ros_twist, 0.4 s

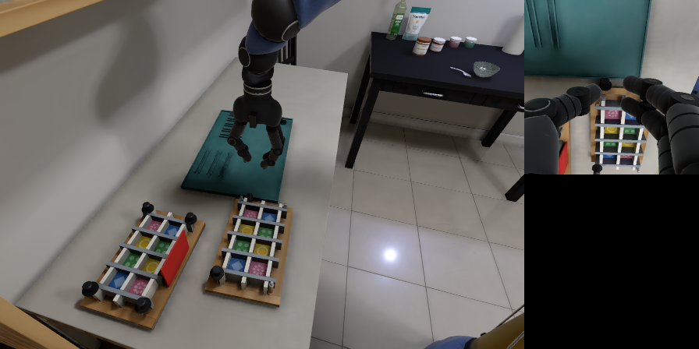R 157 -973 147, 0 1 -100, -43 90 0, 26, tips 0 -25 177, 15 23 178, -15 23 178. Base. Camera 598 -642 623, -58 -41 -70, -60 80 3

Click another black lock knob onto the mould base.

twist: {linear: {x: 0.000, y: 0.000, z: 0.000}, angular: {x: 0.00, y: 0.00, z: 0.00}}
gripper: {position: 0.094}
thumb: {thumb_x: 0.000, thumb_y: -0.113, thumb_z: 0.005}
index: {index_x: 0.000, index_y: 0.112, index_z: 0.003}
middle: {middle_x: 0.000, middle_y: 0.110, middle_z: 0.006}
cmd_vel: {linear: {x: 0.000, y: 0.000}, angular: {z: 0.000}}
